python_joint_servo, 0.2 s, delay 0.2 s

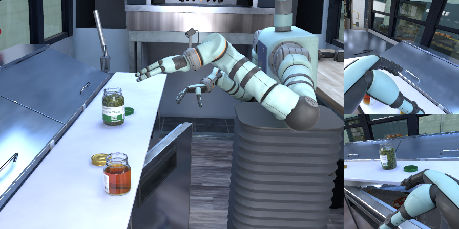R joints 4 27 -30 139 33 -63 85, 367 -37 956, 16 79 -59, 98 -8 16, 80, tips 13 -7 104, 18 85 106, 3 86 105. L joints 7 73 24 125 65 -82 137, 489 438 1185, 79 -36 -49, -44 -89 -6, 80, tips 13 7 104, 18 -85 106, 3 -86 105. Torso joints 272. Camera 377 1508 1434, 4 -94 -33, -100 -5 2
right.servo_j([0.075, 0.465, -0.516, 2.418, 0.572, -1.097, 1.486])
right.gripper.move(0.080)
right.move_thumb(0.013, -0.007, 0.104)
right.move_index(0.018, 0.085, 0.106)
right.move_middle(0.003, 0.086, 0.105)
left.servo_j([0.116, 1.282, 0.421, 2.189, 1.126, -1.438, 2.390])
left.gripper.move(0.080)
left.move_thumb(0.013, 0.007, 0.104)
left.move_index(0.018, -0.085, 0.106)
left.move_middle(0.003, -0.086, 0.105)
torso.move(0.272)

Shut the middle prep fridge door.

right.servo_j([-0.098, 0.356, -0.729, 2.244, 0.065, -0.902, 1.329])
right.move_thumb(0.013, -0.007, 0.105)
right.move_middle(0.003, 0.087, 0.105)
left.servo_j([0.302, 1.346, 0.096, 1.995, 1.160, -1.388, 2.205])
left.move_thumb(0.013, 0.007, 0.105)
